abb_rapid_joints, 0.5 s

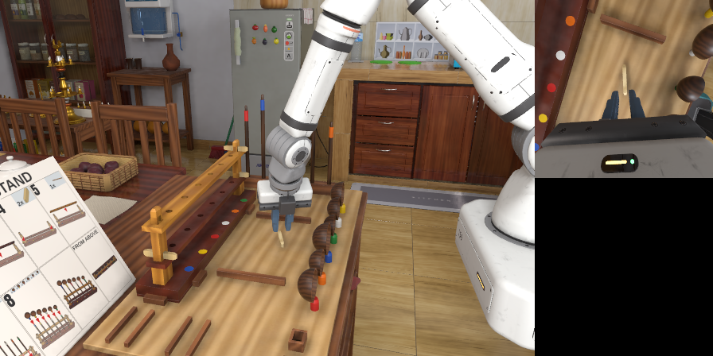R joints 6 39 120 -56 22 117, 533 -119 71, 11 -32 -94, -95 -32 0, 18. Torso joints 553. Base. Camera 393 785 542, 17 -92 -36, -98 -18 -1
MoveAbsJ [6.0,38.8,119.7,-55.6,22.0,117.2], vmax, fine, tool0;
g_MoveTo 17.7;
Set_torso [553.3];
Set_base [0.0,0.0,0.0];

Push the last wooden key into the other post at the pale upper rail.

MoveAbsJ [5.2,39.6,119.8,-56.2,22.3,120.8], vmax, fine, tool0;
Set_base [0.2,0.0,0.0];
